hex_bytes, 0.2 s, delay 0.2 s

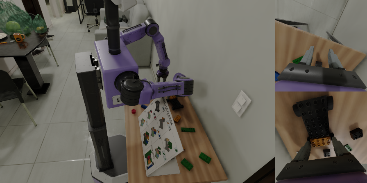R 313 886 961, -5 99 16, -95 0 -33, 72. L 239 881 1140, 0 100 0, 96 0 27, 48. Base. Camera 934, 2 66 75, 100 -3 0

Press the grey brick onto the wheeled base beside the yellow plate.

8008008008008008003777267CE7E98007FF4707C3800800800
